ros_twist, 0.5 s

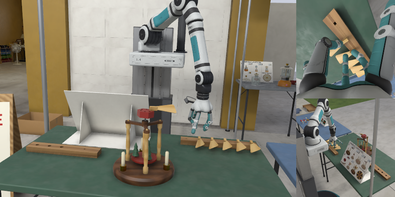R 415 323 99, -4 1 -100, 2 100 1, 33, tips 0 -25 147, 111 -36 131, 15 20 147, -15 20 147, -113 -37 129. Base. Camera 1734 235 529, -97 -14 -22, -15 99 3

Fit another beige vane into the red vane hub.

twist: {linear: {x: -0.001, y: 0.001, z: -0.020}, angular: {x: -0.02, y: 0.01, z: 0.03}}
gripper: {position: 0.033}
thumb: {thumb_x: 0.000, thumb_y: 0.000, thumb_z: 0.000}
index: {index_x: 0.000, index_y: 0.000, index_z: 0.000}
middle: {middle_x: 0.000, middle_y: 0.000, middle_z: 0.000}
ring: {ring_x: 0.000, ring_y: 0.000, ring_z: 0.000}
little: {little_x: 0.000, little_y: 0.000, little_z: 0.000}
cmd_vel: {linear: {x: 0.000, y: 0.000}, angular: {z: 0.000}}
